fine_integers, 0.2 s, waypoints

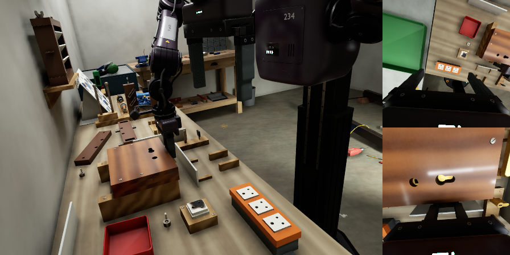R 515 -92 82, -1 0 -100, -16 -99 0, 35. L 554 266 355, 0 0 -100, 0 -100 0, 110. Base. Camera 774 592 445, -42 -83 -37, -87 48 -11
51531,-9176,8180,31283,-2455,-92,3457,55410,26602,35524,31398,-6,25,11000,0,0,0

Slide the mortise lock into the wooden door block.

51895,-9241,8316,31319,-2431,66,0,55517,26587,35465,31401,-6,-5,11000,17,-14,3
